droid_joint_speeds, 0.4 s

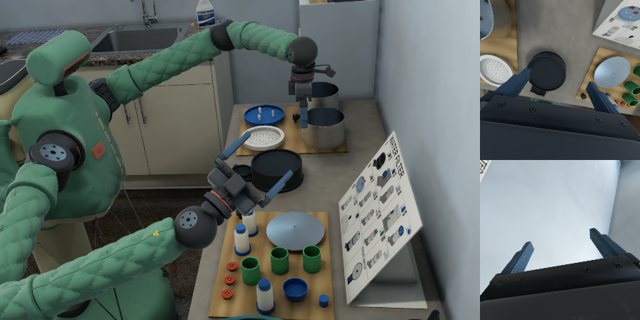R joints 59 85 -42 102 23 24 -66, 766 -560 439, 68 60 42, -71 43 56, 110. L joints 110 18 -93 77 -72 97 -120, 852 -44 266, 0 0 -100, 0 -100 0, 110. Torso joints 473. Base. Camera 832 -1430 984, -12 84 -53, 99 9 -8

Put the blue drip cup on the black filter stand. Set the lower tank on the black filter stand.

[0.43, -0.19, -0.46, -0.14, -0.84, 0.61, -0.72, 0.00, 0.00, 0.00, 0.00, 0.00, 0.00, 0.00, 0.00, 0.00, -0.001, 0.000, 0.000, 0.000]
